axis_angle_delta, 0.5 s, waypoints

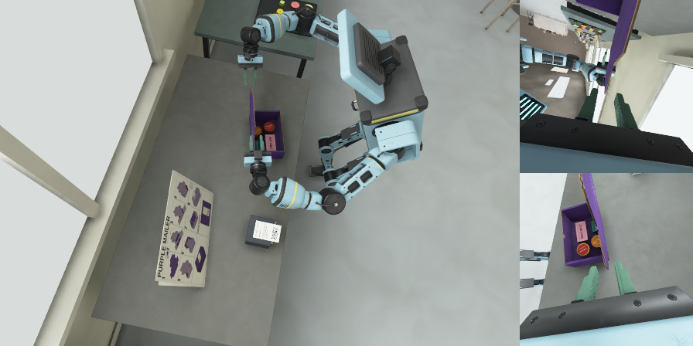R 613 -176 221, 0 58 -81, 100 0 0, 30. L 614 156 270, -2 -100 -1, 100 -2 -2, 31. Base. Camera 765 807 1464, -12 -38 -92, -99 8 9

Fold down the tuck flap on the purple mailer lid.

right position: 0.0 2.8 -3.7; rotation: 0.21 0.58 0.79 0.7; gripper: 1.2
left position: -0.1 -5.2 0.4; rotation: 0.02 -0.97 -0.26 1.0; gripper: 0.7
base: 0.0 0.0 0.0
